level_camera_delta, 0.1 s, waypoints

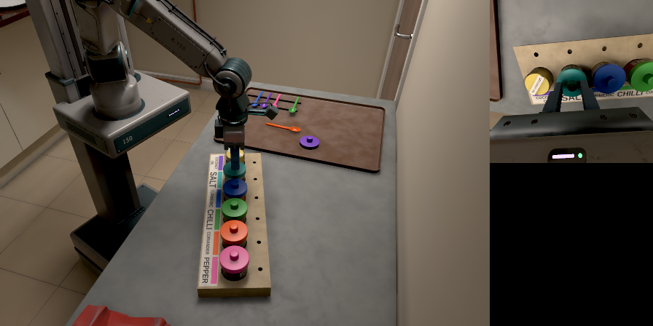R -28 583 727, 0 100 0, 2 0 -100, 30. Base. Camera 679, 0 63 77, 100 1 0

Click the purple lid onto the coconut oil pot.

R560482550500500500503 B500500500
